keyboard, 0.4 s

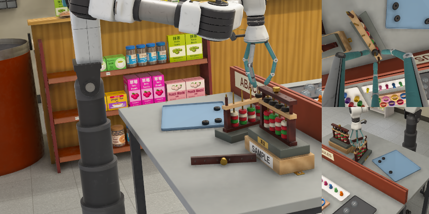R 307 442 1760, 0 100 0, 50 0 86, 43, tips 0 -27 199, 24 14 200, -24 14 199. Base. Camera 1468, -2 28 96, 100 8 0

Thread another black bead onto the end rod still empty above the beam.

> a51 f2 w41
